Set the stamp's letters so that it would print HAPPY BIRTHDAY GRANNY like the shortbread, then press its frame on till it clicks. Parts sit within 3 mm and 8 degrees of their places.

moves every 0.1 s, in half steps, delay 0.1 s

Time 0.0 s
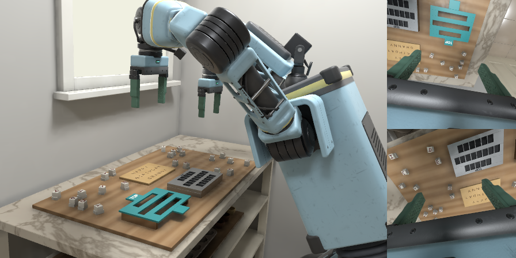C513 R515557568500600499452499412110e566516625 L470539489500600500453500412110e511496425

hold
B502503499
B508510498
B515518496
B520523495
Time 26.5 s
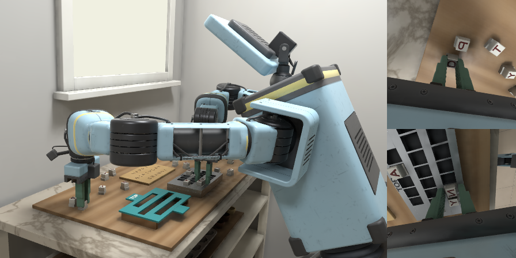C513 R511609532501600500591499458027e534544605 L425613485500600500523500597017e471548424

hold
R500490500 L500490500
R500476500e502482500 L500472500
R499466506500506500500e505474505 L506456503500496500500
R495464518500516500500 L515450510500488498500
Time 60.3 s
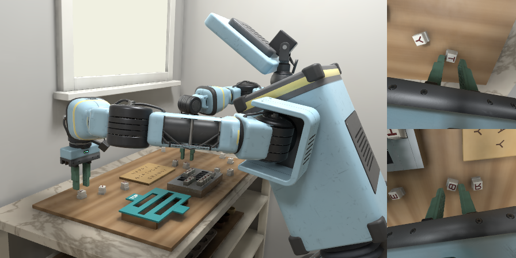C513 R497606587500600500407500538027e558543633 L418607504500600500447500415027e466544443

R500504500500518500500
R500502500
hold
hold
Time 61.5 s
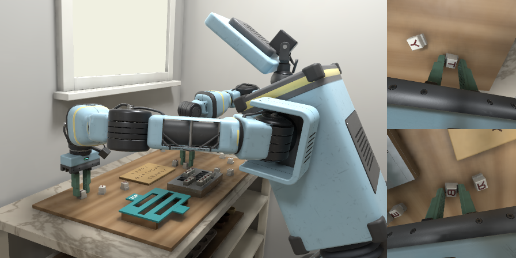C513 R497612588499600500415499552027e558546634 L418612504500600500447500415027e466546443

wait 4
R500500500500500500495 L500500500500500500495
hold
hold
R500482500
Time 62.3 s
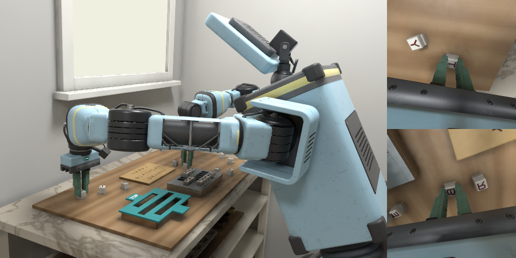C513 R497612588499600500415499552017e558546634 L418612504500600500447500415017e466546443

R500462498500498500500
R503450496500482500500
R505450495500460500500
R508454487500432500500
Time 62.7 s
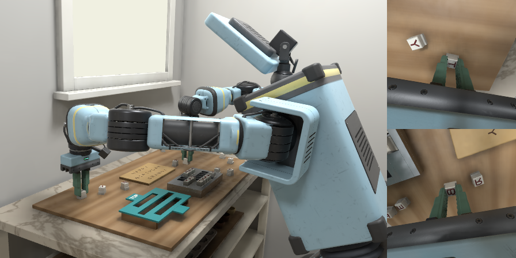C513 R497606587499600500412499548017e558543634 L418612504500600500447500415017e466546443

R513464480500412498500e500482498
R516478472500402498500e497486495
R519492466500398498500e496498497
R519500466498398500500e493506495
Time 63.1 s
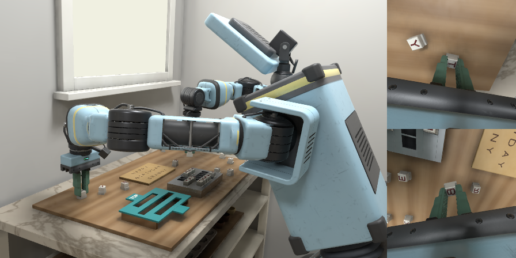C513 R500597582500600500402500480017e558540633 L418612504500600500447500415017e466546443

R521502467498400500500e493506495
R519500466500400500500e493504495
R521500467500400498500e489508492
R521500469500400498500e487506490
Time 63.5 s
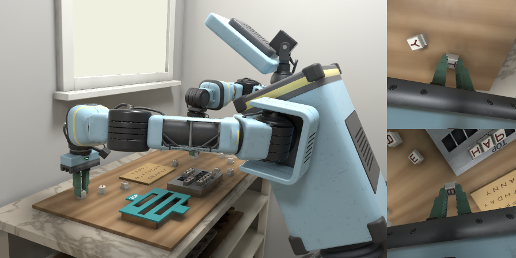C513 R504598576500600500434499424017e557541632 L418612504500600500447500415017e466546443

R521502469500398500500e491502493
R519500468498398500500
R519498466498400498500
R521500467500400498500
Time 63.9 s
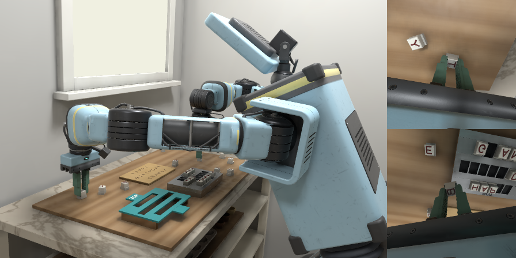C513 R509598568501600500513500401017e554542630 L418612504500600500447500415017e466546444

R519502468500400500500e487504490
R516506472500402500500e489506492
R513510478500412500500e491506493
R510514485500434500500
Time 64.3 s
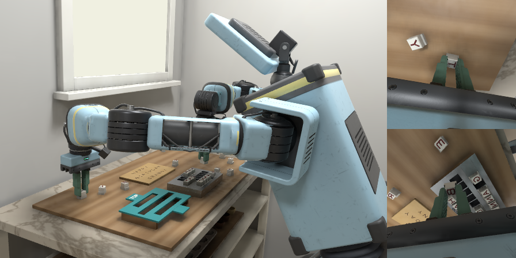C513 R513598562501600500570500429017e552543628 L418612504500600500447500415017e465547443

R505516493500458500500
R503512496498480500500
hold
R500500500500500500500
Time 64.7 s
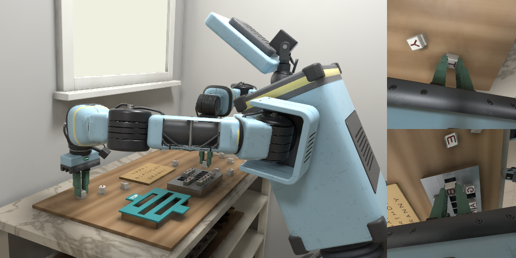C513 R514601560501600500590500457017e551545627 L418612504500600500447500415017e466546444

hold
hold
R498510502
R498522502
R498522502
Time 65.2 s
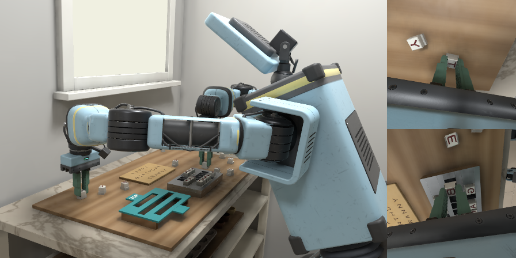C513 R514603560501600500591499457017e551546627 L418612504500600500447500415017e466546444

R500516500
R500514500
R500514500
R500514500
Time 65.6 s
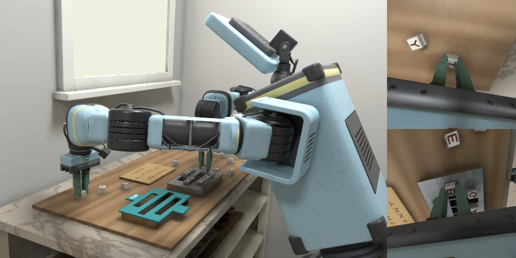C513 R514607560501600500590500457017e551548627 L418612504500600500447500415017e466546443

R500512500
R502508500
hold
hold
R500502500
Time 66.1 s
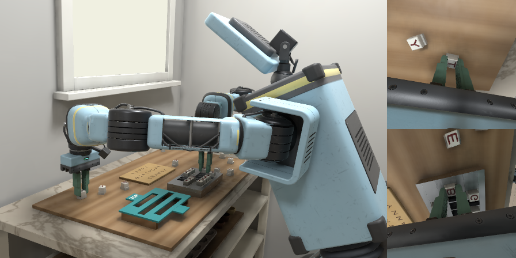C513 R514608560500600500590500457017e551549627 L418612504500600500447500415017e466546443

R500502500500500500510
hold
hold
hold
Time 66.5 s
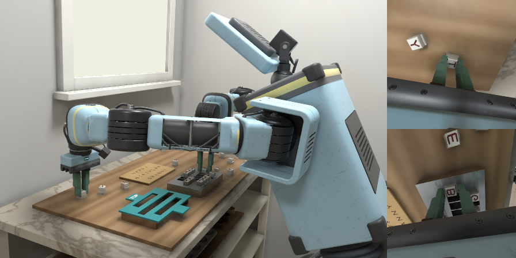C513 R514609560500600500590500457027e551550627 L418612504500600500447500415017e466546443

R500496500 L500496500
R500484500 L500480500
R500470502 L502462500
R494464511500506500500 L511452506500508500500
R486466524500514500500 L527452512500520500500e503472494
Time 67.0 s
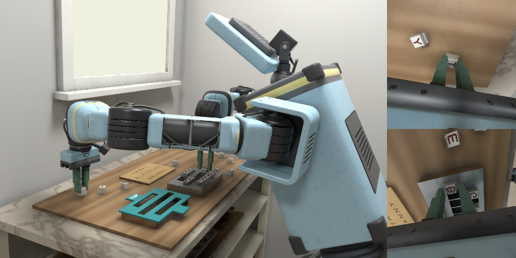C513 R514604561500600500590500457027e551547628 L419607504500600500446500416017e466544443

R473478549500526498500e520480517 L553456526500534500500
R461490575500534500500 L581462538500546498500
R450498596500538500500 L604476549500550500500
R444502609500538500500 L616492553498550500500
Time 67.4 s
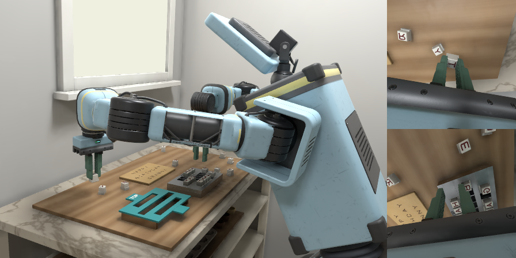C513 R508600570501600500582499442027e555544631 L429599509500600501428500430017e467539441

R441500615502538500500 L621500556498550498500e497492520
R439500615502536500500 L623500556500550498500e496490532
R440500613502536500500 L621500556500550498500e496490540
R442500613500538502500 L621500556500550498500e495494552
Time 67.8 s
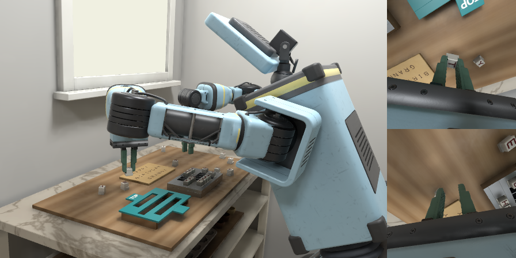C513 R496600594501600500563499422027e560546635 L455598521499600500408499461017e466538445

R440498613502538502500 L623500558500550498500e497492564
R440500613502536500500 L621500558500550500500e498494572
R443506605502534500500 L612502550500546500500e503494577
R446510597502532502500 L602500547500544498500e506494574
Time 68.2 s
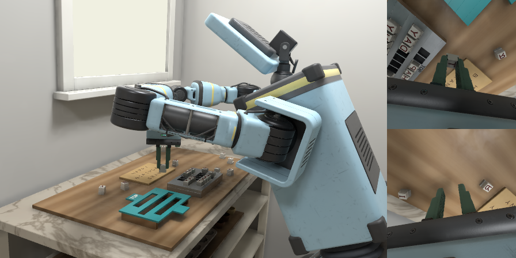C513 R483600619501600499539499408027e558546633 L481598534499600500400499498017e465536459

R454516582502530502500 L589504541500540498500e508498570
R462518567502528500500 L574508535500536498500e509502562
R468522556502524500500 L561514527500534500500e509504554
R474520541502518500500 L546514521502528500500
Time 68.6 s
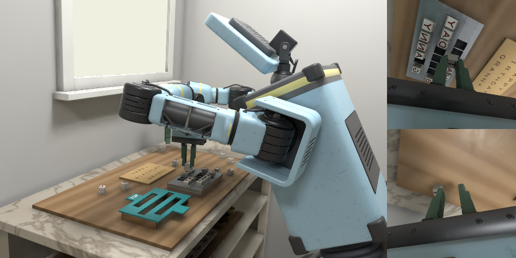C513 R473603637501600499516499401027e549548625 L500599543500600499404500528017e467535474

R482516526502514502500 L530514514502518500500
R488510510 L515510506500508498500
R495504503502502500500
R498500500
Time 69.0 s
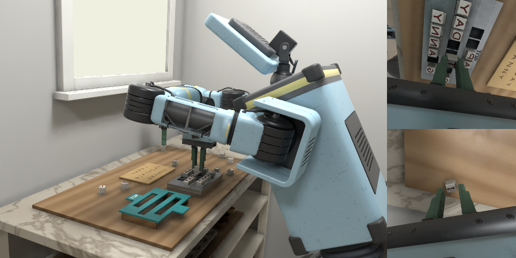C513 R469607643500600499506499400027e541551616 L507602546500600500409500542017e468537480

hold
hold
R498514500 L500512500
R498526502 L500522500
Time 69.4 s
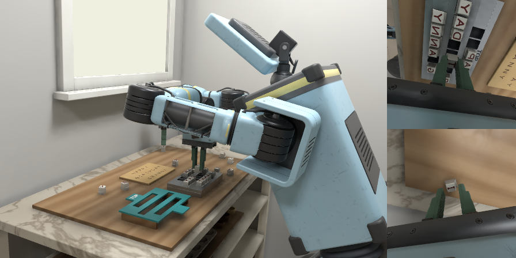C513 R469607644501600500506499400027e541551616 L507601546500600500409500542017e468537480

R498528500500502500500 L500522500
R498518500 L500516502
R500510500 L500514500
R502504500500500500486 L500514500
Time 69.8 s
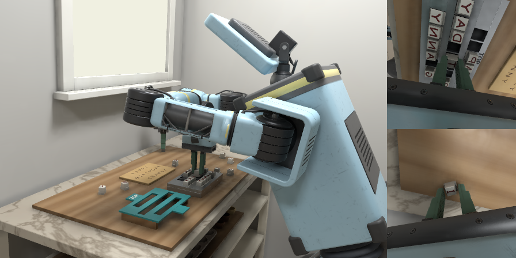C513 R469612644501600500505500400027e540553615 L507606546500600500409500542017e468539481

L500514500
L500512500
L500508500
hold
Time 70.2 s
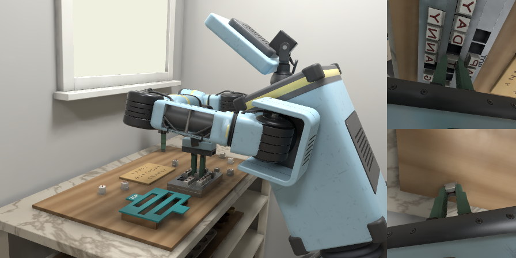C513 R469612644501600500505500400017e540554615 L507609546500600500409500542017e468541481

R498502500500500500495
hold
hold
L500502500500500500510
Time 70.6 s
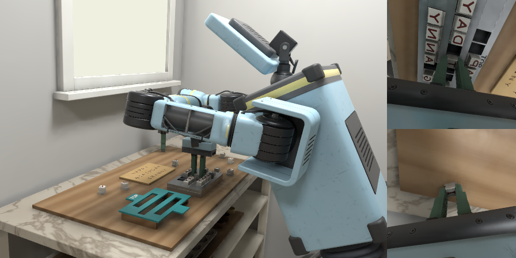C513 R469612643501600500505500400017e540554614 L507609546500600500409500542017e468541481

hold
hold
hold
R500498502 L500498500
R500482502 L500484500
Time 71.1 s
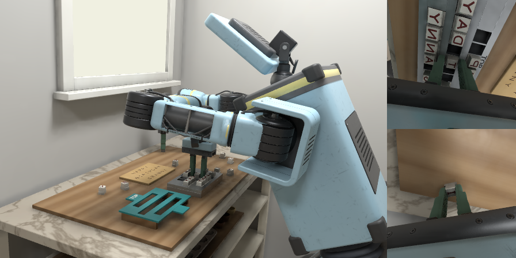C513 R469612643501600500505500400017e540554614 L507609546500600500409500542027e468541481

R500462498500498500500 L498470500
R506450489500492500500 L492462497500502500500
R514452476500486500500 L484464496500504500500
R520460458500480500500e547472553 L473478492500504500500e497482477
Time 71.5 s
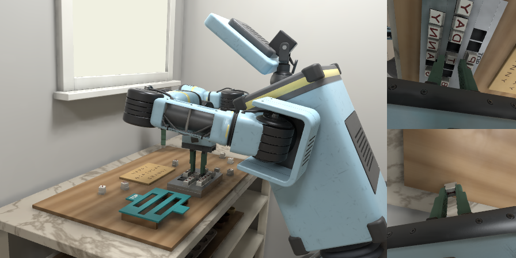C513 R470604642501600500509500400017e544549620 L506603546500600500410500543027e468538479

R526470445500476500500e546474549 L461492488500506500500
R532478434498474500500e540484542 L454496483500508500500
R540490415498470498500e541500538 L444500480500508500500
R546494402498468500500 L434500479500508500500
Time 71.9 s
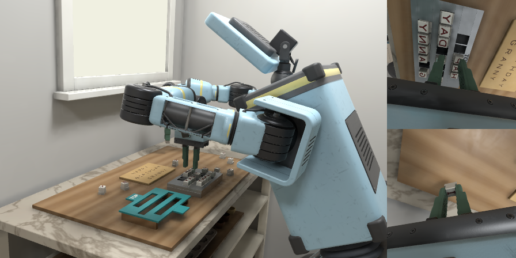C513 R475598632500600500524500403017e551545628 L499600544500600500411500546027e467536474

R552498388498466500500 L425500475500508500500
R555500381498464498500 L421498475500508502500
R558502377498462498500e511496508 L417500472500510502500
R558500377498462498500 L417502472500510500500
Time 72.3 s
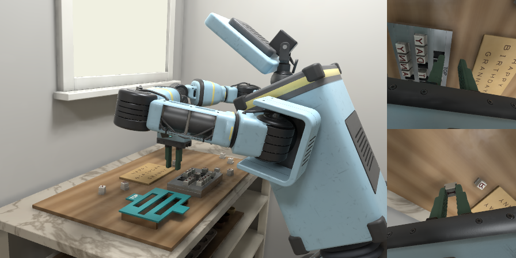C513 R487598606500600501550500414017e559546634 L482600538500600500415500553027e465539461

R558500377498462500500 L417502474500510500500
R558502377498462500500 L419500474500510500500
R556500377498460498500 L419504474500510502500e500504472
R556502379498462498500e462494468 L419512474500510502500e501504476
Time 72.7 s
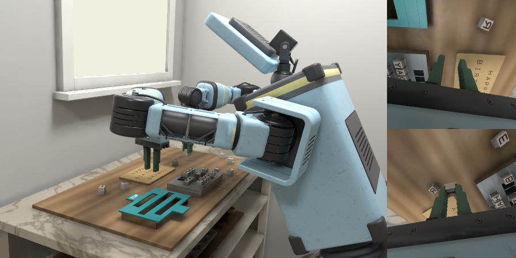C513 R499598584500600501570500428017e557546633 L466600532501600500419501558027e465541455

R550506392500464498500 L427520475500508502500e500508484
R541510411500466500500 L440526479500508500500
R529516437498472500500 L459526488500506500500
R517518462498482500500 L475522492500504500500
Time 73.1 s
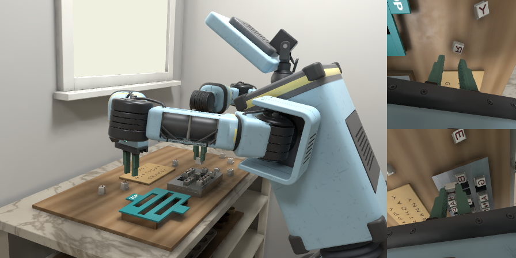C513 R510599559500600501588500452017e548546624 L449605526501600500423501564027e465543451

R508510483498492500500 L488510496
hold
L500500500
hold
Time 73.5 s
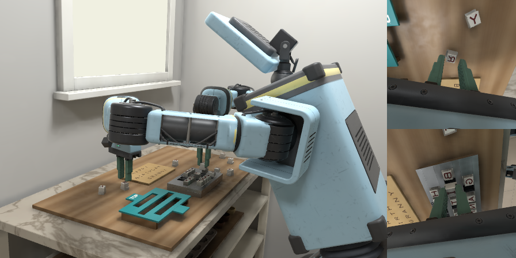C513 R512601555501600500590500457017e547547624 L447607526501600500424501565027e465544451

Re498508502 Le498512498
R498510500 L500510502
R498520502 L502524500500502500500
R498518502 L502522502
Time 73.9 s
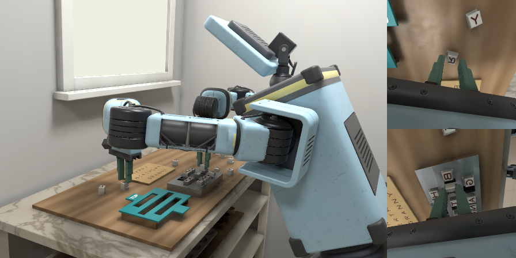C513 R512603555501600500590499457017e547549624 L447609526500600500424500565027e464546451

R500518502 L502522500
R500514500 L500512502
R500514500 L500506500500500500486
R500514500
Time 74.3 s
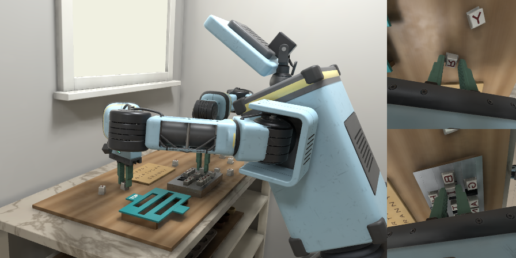C513 R512606556501600500590499457017e547550624 L447612526500600500425500566027e464548451

R500514500
R500510500 L500502500
hold
L500502500500500500495
hold
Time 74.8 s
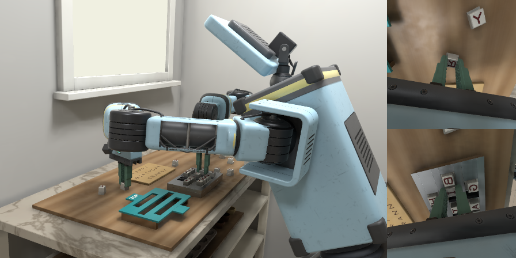C513 R512608556500600500590500457017e547552624 L448612526500600500425500566017e464548451

R500504500500500500510
hold
hold
hold
L500500500
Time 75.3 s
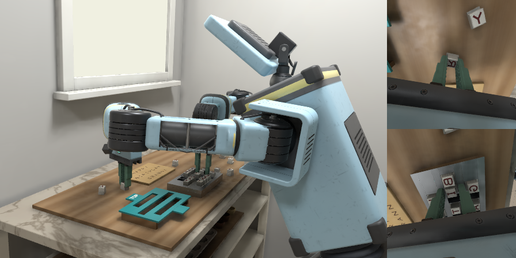C513 R512609556500600500590500457027e547552624 L448612526500600500425500566017e464548451

R500488500 L500486500
R500472500 L500466500
R507462507500510498500 L508452503500498500500e502470502
R518464517500526498500 L521448509500496500500
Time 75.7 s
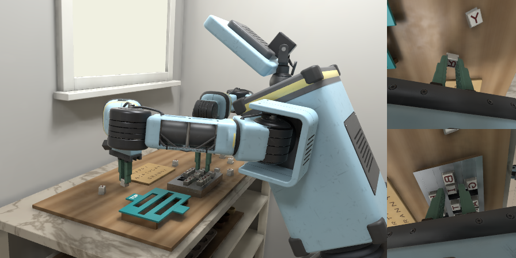C513 R512605556501600500590500457027e547551624 L448608526500600500424500565017e464547451

R537474540502546498500 L548454521500492500500
R558488563502562498500 L577462529500488500500
R576498579502572498500e585492569 L600474538500486500500
R588500591503574496500e607494574 L615486547500488500500
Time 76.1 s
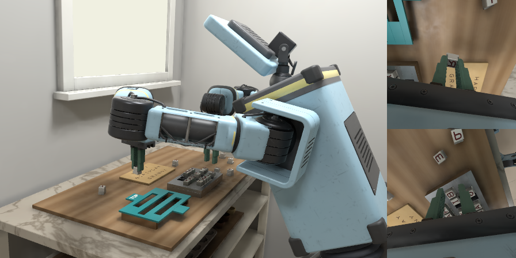C513 R521600566502600501568499427027e554548631 L460599531500600500420499560017e465541453

R593500596501574494500e624496568 L621498547498488498500
R593500596501574494500 L621498547498486498500
R587504599501574496500 L621500547500486500500e509484576
R581512600499574494500 L621502547500486500500e515486581
